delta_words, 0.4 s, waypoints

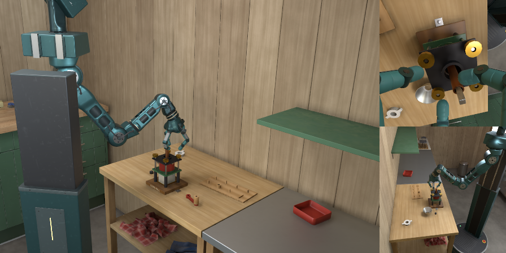R -69 718 1756, -9 100 1, -100 -9 0, 52, tips 0 -38 145, 28 16 137, -29 17 138. Base. Camera 1766, 1 33 95, 100 -2 0

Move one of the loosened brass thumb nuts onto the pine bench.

R right 26 down 18 near 5 tipright 5 close 5t500505494i499499499m502499498 B500500500
